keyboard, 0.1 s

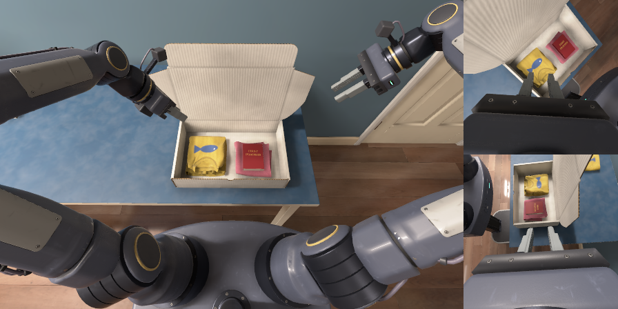R 286 424 433, -63 78 0, 0 0 100, 30. L -149 473 401, 43 88 20, 63 -14 -76, 29. Base. Head 0 60. Camera 738, 0 87 50, 100 0 0

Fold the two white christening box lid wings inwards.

R> f1 w5 L> a11 r6 w3 e3 l1
